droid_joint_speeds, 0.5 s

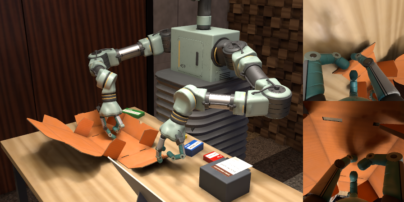R joints 76 25 -88 99 -128 86 73, 497 -26 16, 7 26 -96, -91 41 4, 12, tips 0 4 145, 17 9 108, -16 10 108. L joints 66 63 -74 118 91 -83 -98, 490 287 46, 35 -17 -92, 94 8 34, 10, tips 0 0 147, 16 -9 108, -17 -9 108. Torso joints 296. Base. Camera 1166 1147 657, -56 -76 -34, -80 60 -1

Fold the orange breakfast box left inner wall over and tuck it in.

[0.00, 0.00, 0.00, 0.00, 0.00, 0.00, 0.00, 0.83, 0.000, -0.005, 0.002, 0.000, 0.000, 0.000, 0.000, 0.000, 0.000, 0.05, -0.01, 0.01, 0.02, 0.08, -0.03, 0.03, 0.93, 0.000, -0.002, -0.002, 0.000, 0.000, 0.000, 0.000, 0.000, 0.000, 0.000, 0.000, 0.000, 0.000]
